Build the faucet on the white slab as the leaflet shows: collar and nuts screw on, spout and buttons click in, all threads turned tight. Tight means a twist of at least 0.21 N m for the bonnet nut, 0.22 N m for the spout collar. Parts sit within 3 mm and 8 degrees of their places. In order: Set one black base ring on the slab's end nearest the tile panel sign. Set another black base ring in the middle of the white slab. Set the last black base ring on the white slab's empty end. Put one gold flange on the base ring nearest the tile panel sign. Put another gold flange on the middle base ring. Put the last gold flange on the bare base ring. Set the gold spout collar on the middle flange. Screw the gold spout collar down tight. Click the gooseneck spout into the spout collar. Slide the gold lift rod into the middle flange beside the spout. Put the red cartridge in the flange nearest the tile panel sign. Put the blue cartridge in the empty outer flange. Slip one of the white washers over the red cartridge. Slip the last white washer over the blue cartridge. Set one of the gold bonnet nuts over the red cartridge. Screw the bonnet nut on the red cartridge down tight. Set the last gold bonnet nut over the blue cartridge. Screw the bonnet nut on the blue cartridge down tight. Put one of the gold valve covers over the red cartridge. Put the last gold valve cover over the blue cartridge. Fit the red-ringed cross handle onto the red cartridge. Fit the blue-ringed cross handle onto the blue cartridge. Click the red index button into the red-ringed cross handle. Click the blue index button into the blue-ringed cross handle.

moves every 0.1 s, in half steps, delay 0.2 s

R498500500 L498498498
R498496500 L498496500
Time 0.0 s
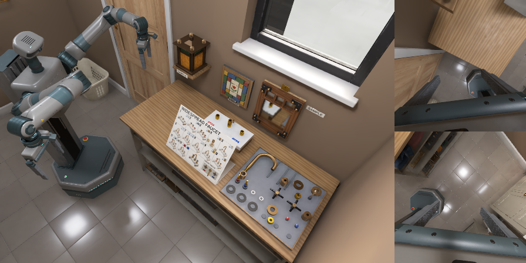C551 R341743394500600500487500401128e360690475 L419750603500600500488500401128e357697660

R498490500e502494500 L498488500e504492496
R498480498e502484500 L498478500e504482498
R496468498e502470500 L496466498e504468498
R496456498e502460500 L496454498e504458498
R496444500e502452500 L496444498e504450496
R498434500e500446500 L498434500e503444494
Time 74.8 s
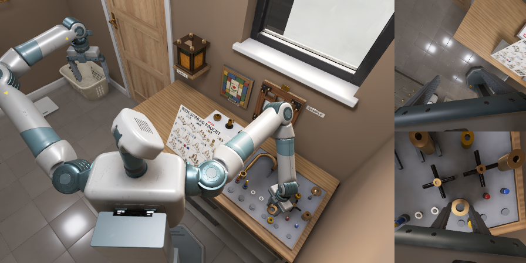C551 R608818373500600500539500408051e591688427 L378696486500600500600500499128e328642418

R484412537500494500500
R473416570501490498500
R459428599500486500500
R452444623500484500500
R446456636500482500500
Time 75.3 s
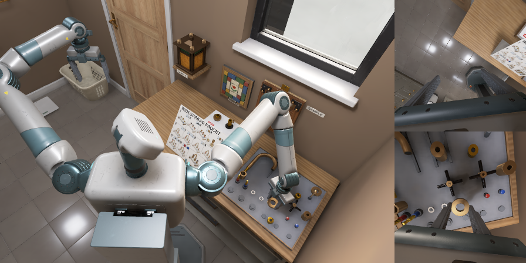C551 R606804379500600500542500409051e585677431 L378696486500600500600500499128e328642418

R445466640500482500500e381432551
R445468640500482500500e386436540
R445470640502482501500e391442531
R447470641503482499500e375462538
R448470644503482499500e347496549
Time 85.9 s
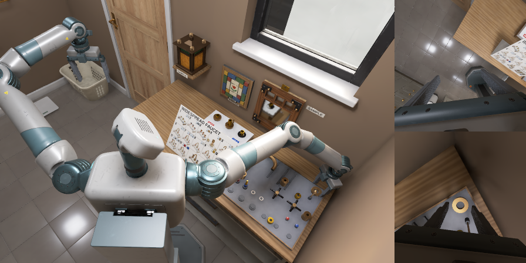C551 R677812400500600500514500401070e602706413 L378696486500600500600500499128e328642418

hold
hold
R496496500
hold
hold
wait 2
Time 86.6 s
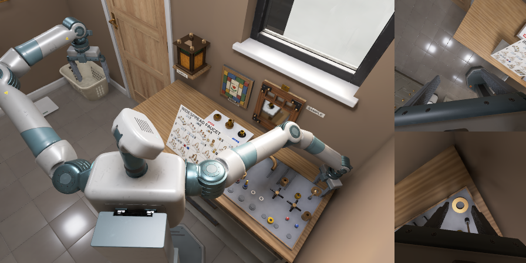C551 R676812400500600500514500401070e602706413 L378696486500600500600500499128e328642418

R497510498
R497522498
R497532498500502500500
R499532497
R498522499
hold
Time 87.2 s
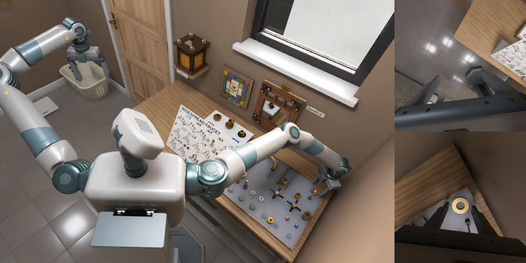C551 R676815400500600500514500401070e602709412 L378696486500600500600500499128e328642418

hold
hold
hold
R499496497500500500460
R499496497500500500460
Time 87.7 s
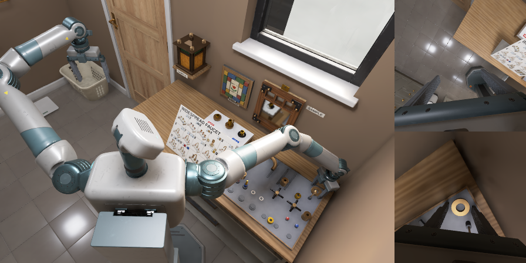C551 R676818400500600500513500401070e602711411 L378696486500600500600500499128e328642418

R499496497500500500460
R498496499500500500490
R496484500500500500490
R493460503500500500490
R478444517501496498500
R452444539501490498500
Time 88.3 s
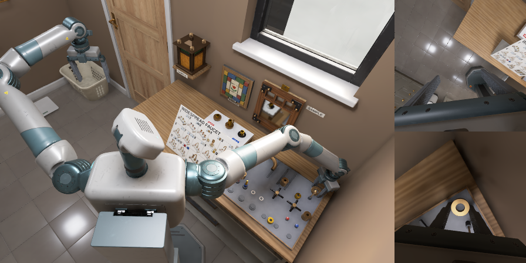C551 R676817400499600500513500401055e602710411 L378696486500600500600500499128e328642418

R426454562500484500500
R404462582498480499500e424444592
R392466593497478501500e411444593
R388466597498478499500
R385466598499478502500
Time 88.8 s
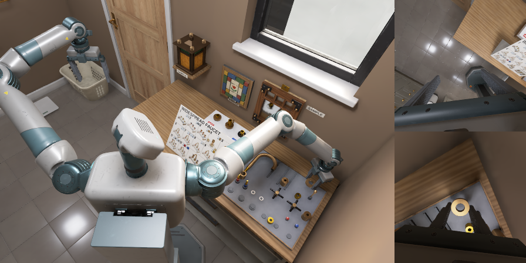C551 R665808410500600501522500402055e594700423 L378696486500600500600500499128e328642418

R385468598499478502500
R385468598499478502500
R385468601500476500500
R385466601500476500500
R384466600502476501500
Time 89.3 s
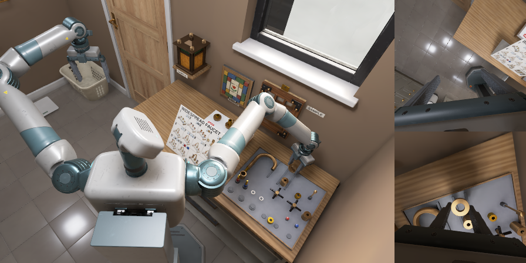C551 R644803430500600500536500407055e575690440 L378696486500600500600500499128e327642418

R385466598502478501500
R385468598502478501500e391468538
R386468599500478500500e393468532
R386468599499478502500e393476528
R385466601499478502500e394478523
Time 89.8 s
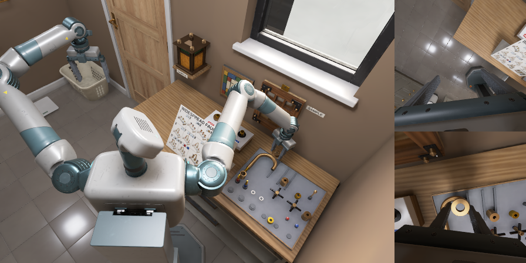C551 R621797451500600500550500414055e553682450 L378696486500600500600500499128e327642418

R385468601499476502500
R385468601500476500500
R386468599500476500500
R386470599502478501500
R389472598502478501500e401518507
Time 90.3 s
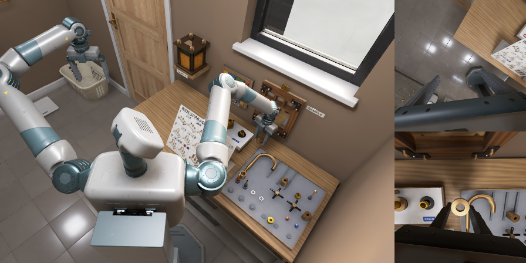C551 R599791471500600500563499423055e532677455 L378696486500600500600500499128e327642418

R402488585502480501500e414532505
R424514566500484500500e440544505
R450534542e467542503
R473542521e491540504
R491534506502498501500
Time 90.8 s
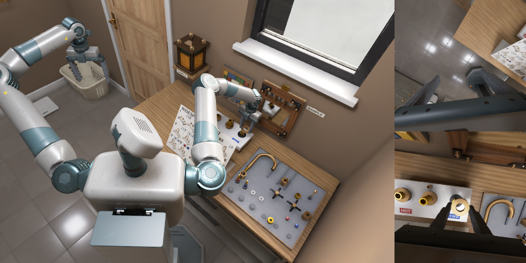C551 R579790490501600499573499432055e512681457 L377696486500600500600500499128e327642418

hold
hold
hold
hold
hold
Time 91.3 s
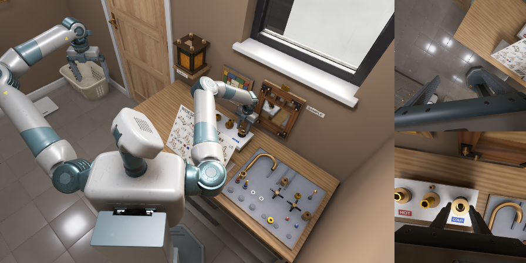C551 R578794491500600500574500433055e512684457 L377696486500600500600500499128e327642418

R501498498
R504498498
hold
R504498498
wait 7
R500500496
R500502496500498500500
R500504496500484500500
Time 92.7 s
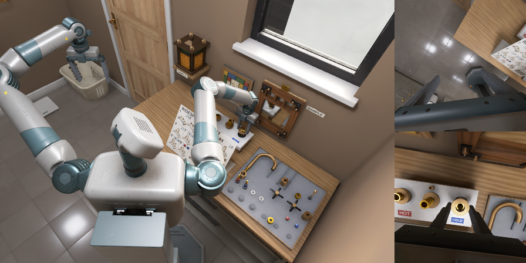C551 R578794491500600500574500433055e512684457 L377696486500600500600500499128e327642418

R499506497500468500500
R499506497500454500500
R499508497500452500500
R500506496500464500500
hold
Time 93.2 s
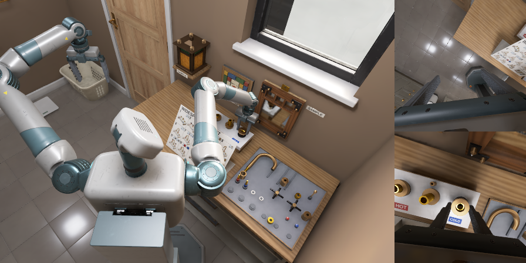C551 R578796491500600500584500446055e513684457 L377696486500600500600500499128e327642418

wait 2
R501496498
hold
R501502498
R501516498
R501526498
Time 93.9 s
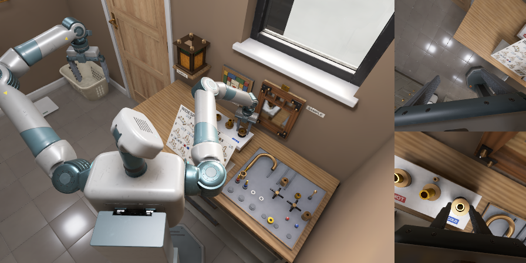C551 R578797490500600500590500457055e513685457 L377696486500600500600500499128e327642418

R501530498
R501524498
hold
R499506497
hold
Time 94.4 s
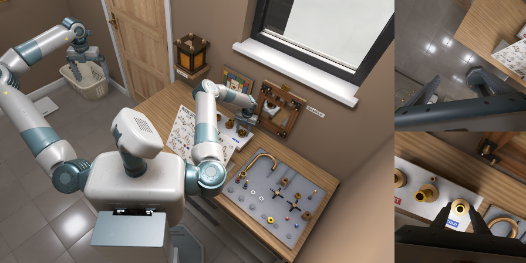C551 R578802490500600500590500457055e514688457 L377696486500600500600500499128e327642418

hold
hold
R501502498500498500513
hold
hold
hold
